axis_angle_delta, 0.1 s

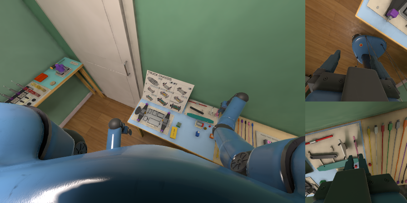R 509 -533 933, 0 0 -100, -33 -94 0, 19. L 255 248 904, 0 0 -100, 0 -100 0, 94. Base. Camera 96 4 1727, 49 6 -87, 11 -99 0

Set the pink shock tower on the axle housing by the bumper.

right position: 0.0 0.2 0.1; rotation: -0.91 0.00 0.41 0.2; gripper: 1.8
left position: 0.0 0.1 -0.1; rotation: -0.96 0.29 0.01 0.1
base: -0.2 -2.3 1.5
